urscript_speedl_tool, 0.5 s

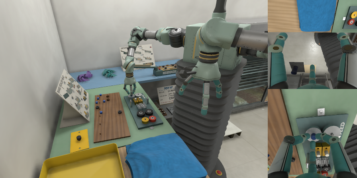R -50 610 1111, 1 100 0, 95 -1 -33, 18, tips 0 -16 145, 14 11 146, -15 10 146. L 243 314 508, 0 100 0, -72 0 69, 142, tips 0 82 147, 71 -41 147, -71 -41 147. Base. Camera 674, -2 46 89, 100 4 0

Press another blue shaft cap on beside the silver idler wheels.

speedl(in_tool([-0.112, -0.205, -0.022, 0.00, 0.00, 0.73]), a=5) # right
rq_move(188) # right
set_thumb([0.000, -0.015, 0.002]) # right
set_index([0.015, 0.006, -0.001]) # right
set_middle([-0.013, 0.006, 0.002]) # right
speedl(in_tool([-0.001, -0.001, 0.000, 0.00, 0.00, 0.00]), a=5) # left
rq_move(0) # left
set_thumb([0.000, 0.000, 0.000]) # left
set_index([0.000, 0.000, 0.000]) # left
set_middle([0.000, 0.000, 0.000]) # left
set_base([0.000, 0.000, 0.000])
